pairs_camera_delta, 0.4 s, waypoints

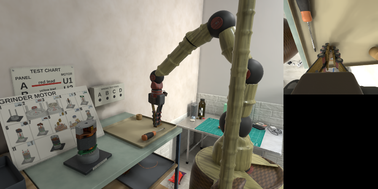R 87 169 1073, 0 97 22, -73 -16 67, 8. Camera 440, 0 -97 -22

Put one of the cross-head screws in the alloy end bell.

position x=+0 y=-34 z=-8 grip=-8
